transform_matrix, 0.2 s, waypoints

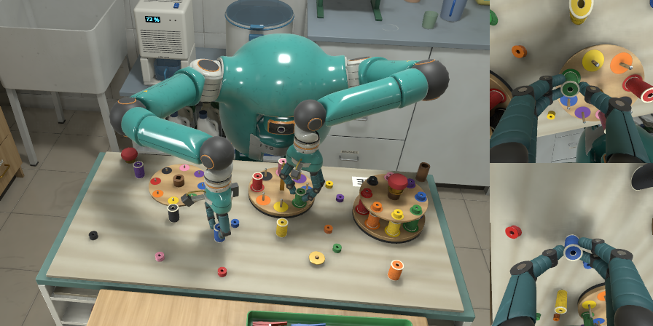R 560 -188 50, 0 0 -100, -95 -31 0, 18, tips 0 -18 144, 12 18 146, -12 17 146. L 457 16 69, 0 -1 -100, -46 -89 0, 18, tips 0 18 146, 12 -17 146, -12 -18 146. Base. Camera 1326 -158 920, -76 3 -65, 3 100 1
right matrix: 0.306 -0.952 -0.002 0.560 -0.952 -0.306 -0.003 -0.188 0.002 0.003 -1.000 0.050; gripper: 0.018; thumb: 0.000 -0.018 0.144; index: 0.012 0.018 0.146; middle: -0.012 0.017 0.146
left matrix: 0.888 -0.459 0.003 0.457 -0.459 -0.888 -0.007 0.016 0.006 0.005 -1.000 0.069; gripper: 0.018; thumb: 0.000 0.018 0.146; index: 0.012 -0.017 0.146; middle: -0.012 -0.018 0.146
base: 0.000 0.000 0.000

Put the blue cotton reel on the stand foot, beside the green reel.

right matrix: 0.307 -0.952 -0.002 0.560 -0.952 -0.307 -0.003 -0.188 0.002 0.003 -1.000 0.050; gripper: 0.003; thumb: 0.000 -0.004 0.139; index: 0.012 0.007 0.142; middle: -0.012 0.006 0.142
left matrix: 0.890 -0.456 0.003 0.457 -0.456 -0.890 -0.007 0.016 0.006 0.005 -1.000 0.069; gripper: 0.004; thumb: 0.000 0.015 0.145; index: 0.012 -0.015 0.146; middle: -0.012 -0.015 0.146
